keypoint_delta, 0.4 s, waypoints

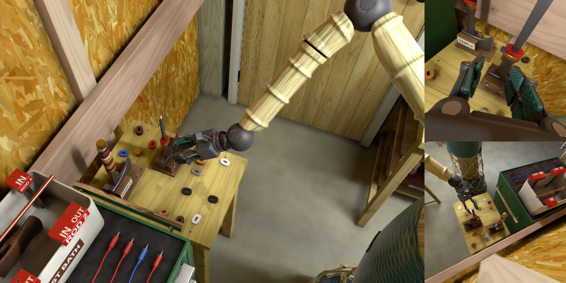R -103 1080 705, -82 55 14, 17 0 98, 49. Camera 1215, 0 82 57, 100 0 0

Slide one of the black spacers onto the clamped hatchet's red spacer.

R487543426547553516554552496
